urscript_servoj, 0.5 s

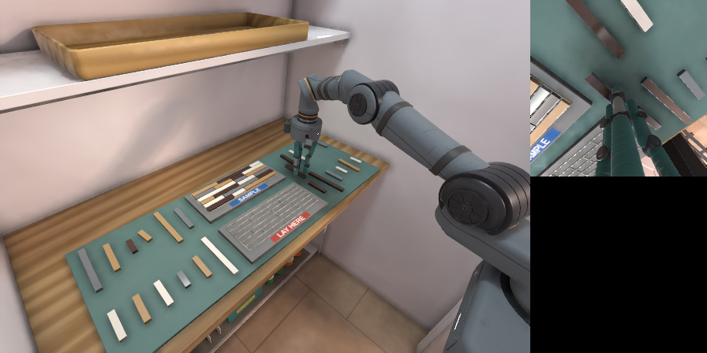R joints 12 7 71 39 -24 83 -39, 701 -195 47, 0 1 -100, -7 -100 -1, 24. Torso joints 750. Camera 256 472 612, 54 -58 -61, -71 -70 4
servoj([0.2032, 0.1237, 1.2336, 0.6847, -0.4116, 1.4514, -0.6750])
rq_move(207)
set_torso([0.750])

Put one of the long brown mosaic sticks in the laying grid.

servoj([0.1349, 0.1301, 1.0216, 1.0384, -0.3278, 1.3033, -0.8896])
rq_move(218)
